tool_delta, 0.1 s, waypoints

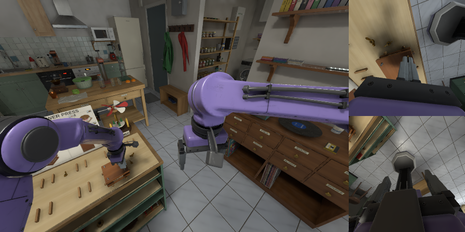R 73 310 214, 0 100 0, 99 0 14, 94. L -274 584 379, 0 100 -1, 16 -1 -99, 2. Camera 1537, 0 57 82, 100 0 0

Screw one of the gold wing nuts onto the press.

R500500500500500500500 L500501511500501500498
